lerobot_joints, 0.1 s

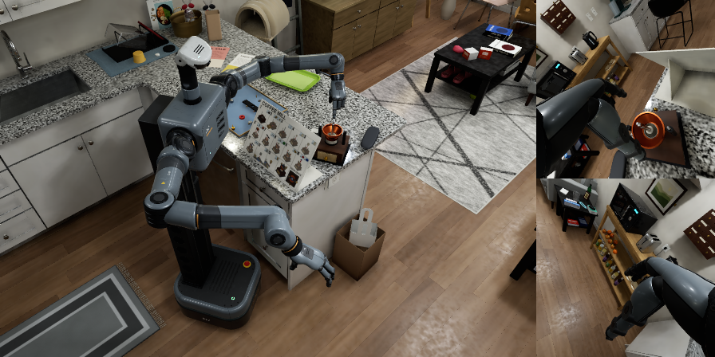R joints 52 93 -52 98 86 -51 20, 628 -446 357, 0 0 -100, 100 7 0, 96, tips 16 -13 122, 29 106 123, 6 107 124, -18 107 121. L joints 19 77 -6 77 108 -87 -66, 510 516 282, -4 3 -100, -45 89 4, 72, tips 17 13 122, 29 -106 123, 6 -44 75, -13 -40 67. Torso joints 884. Base. Camera 739 -1152 1494, -23 66 -71, 95 30 -2
{"right_j1.pos": 51.8, "right_j2.pos": 92.6, "right_j3.pos": -52.1, "right_j4.pos": 97.8, "right_j5.pos": 85.9, "right_j6.pos": -50.9, "right_j7.pos": 19.6, "right_grip.pos": 100, "right_thumb_x.pos": 16.5, "right_thumb_y.pos": -12.9, "right_thumb_z.pos": 121.8, "right_index_x.pos": 29.1, "right_index_y.pos": 106.0, "right_index_z.pos": 123.5, "right_middle_x.pos": 5.6, "right_middle_y.pos": 106.8, "right_middle_z.pos": 124.4, "right_ring_x.pos": -18.0, "right_ring_y.pos": 106.9, "right_ring_z.pos": 121.0, "left_j1.pos": 19.1, "left_j2.pos": 77.1, "left_j3.pos": -5.9, "left_j4.pos": 77.3, "left_j5.pos": 108.5, "left_j6.pos": -87.4, "left_j7.pos": -66.3, "left_grip.pos": 75, "left_thumb_x.pos": 17.0, "left_thumb_y.pos": 13.1, "left_thumb_z.pos": 121.6, "left_index_x.pos": 29.1, "left_index_y.pos": -105.9, "left_index_z.pos": 123.4, "left_middle_x.pos": 5.6, "left_middle_y.pos": -44.1, "left_middle_z.pos": 75.3, "left_ring_x.pos": -13.1, "left_ring_y.pos": -40.4, "left_ring_z.pos": 66.9, "t1.pos": 883.9, "forward.pos": 0.0, "left.pos": 0.0, "turn_left.pos": 0.0}

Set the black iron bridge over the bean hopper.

{"right_j1.pos": 51.7, "right_j2.pos": 92.9, "right_j3.pos": -52.0, "right_j4.pos": 98.1, "right_j5.pos": 86.0, "right_j6.pos": -50.7, "right_j7.pos": 19.6, "right_grip.pos": 100, "right_thumb_x.pos": 16.7, "right_thumb_y.pos": -12.4, "right_thumb_z.pos": 122.0, "right_index_x.pos": 29.4, "right_index_y.pos": 106.5, "right_index_z.pos": 123.1, "right_middle_x.pos": 5.6, "right_middle_y.pos": 106.8, "right_middle_z.pos": 124.5, "right_ring_x.pos": -17.6, "right_ring_y.pos": 106.9, "right_ring_z.pos": 121.0, "left_j1.pos": 14.4, "left_j2.pos": 78.9, "left_j3.pos": -3.1, "left_j4.pos": 80.9, "left_j5.pos": 109.9, "left_j6.pos": -85.7, "left_j7.pos": -66.6, "left_grip.pos": 70, "left_thumb_x.pos": 17.0, "left_thumb_y.pos": 8.1, "left_thumb_z.pos": 122.6, "left_index_x.pos": 29.1, "left_index_y.pos": -101.9, "left_index_z.pos": 124.4, "left_middle_x.pos": 5.6, "left_middle_y.pos": -43.4, "left_middle_z.pos": 75.6, "left_ring_x.pos": -13.1, "left_ring_y.pos": -40.4, "left_ring_z.pos": 66.6, "t1.pos": 883.9, "forward.pos": 0.0, "left.pos": 0.0, "turn_left.pos": 0.0}
